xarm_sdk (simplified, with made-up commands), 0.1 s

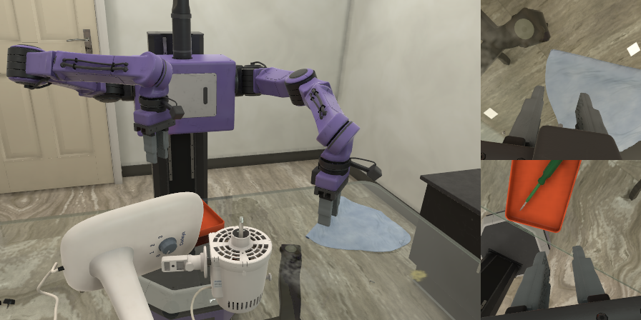R 452 -130 923, 0 0 -100, 66 -75 0, 29. L 674 246 826, -3 4 -100, -66 75 5, 40. Camera 1363 -193 1300, -88 27 -40, 28 96 3
right.set_servo_cartesian([452.3, -130.1, 922.6, 179.9, -0.2, 41.6])
right.set_gripper_position(262)
left.set_servo_cartesian([674.3, 245.8, 825.7, 177.3, 0.3, -138.5])
left.set_gripper_position(363)

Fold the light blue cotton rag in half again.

right.set_servo_cartesian([452.6, -130.0, 922.6, 179.9, -0.2, 41.6])
left.set_servo_cartesian([679.0, 230.2, 797.5, 177.0, -0.1, -140.0])
